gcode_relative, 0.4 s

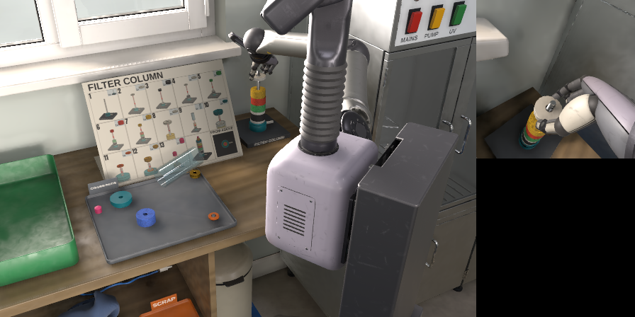R 515 -571 209, 41 -11 -90, -24 -97 1, 28, tips 12 11 105, 12 66 105, 5 38 53, -8 36 47. Base. Camera -243 683 811, 47 -71 -53, -83 -55 -1

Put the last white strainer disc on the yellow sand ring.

G91 G1 X0.7 Y0.2 Z-24.8 A0.0 B0.0 C0.0 S12.9
